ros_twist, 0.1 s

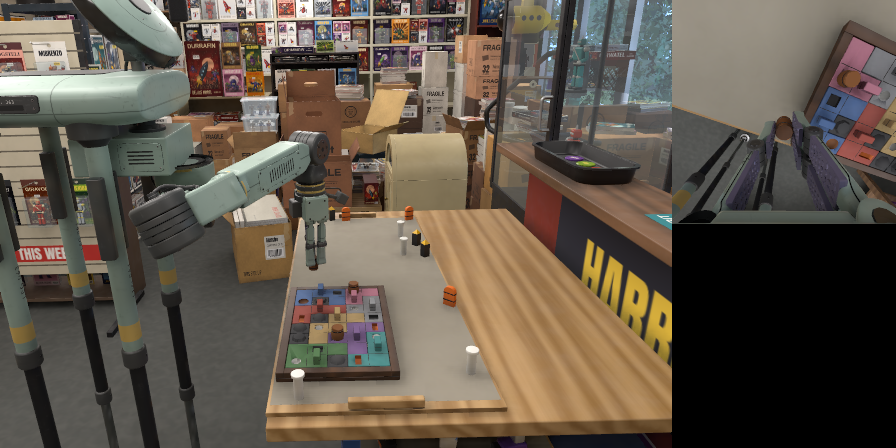R 513 -63 92, 0 1 -100, 35 -94 -1, 21. Base. Camera 565 -1132 550, 0 94 -34, 100 -1 -2

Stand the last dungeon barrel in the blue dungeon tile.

twist: {linear: {x: -0.047, y: -0.225, z: -0.046}, angular: {x: -0.08, y: 0.00, z: -0.88}}
gripper: {position: 0.010}
cmd_vel: {linear: {x: 0.000, y: 0.000}, angular: {z: 0.00}}
